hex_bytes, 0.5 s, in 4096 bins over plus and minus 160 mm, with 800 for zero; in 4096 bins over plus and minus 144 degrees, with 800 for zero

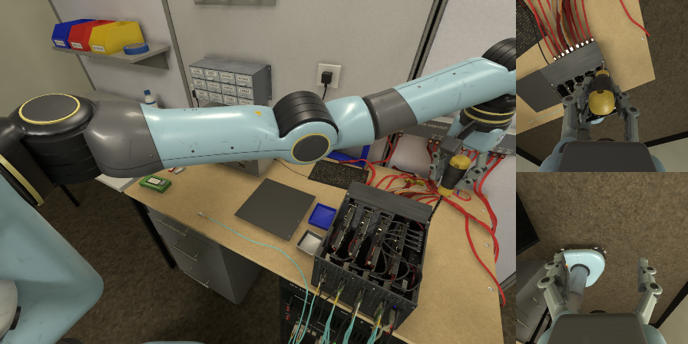R -120 615 -363, -5 100 3, -51 0 -86, 104. L 381 374 385, 6 100 3, 51 0 -86, 31. Camera 1419, -4 65 76, 100 6 0

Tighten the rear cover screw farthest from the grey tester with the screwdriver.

7FD80580080080080000080B7EB8918007FC88CFFF
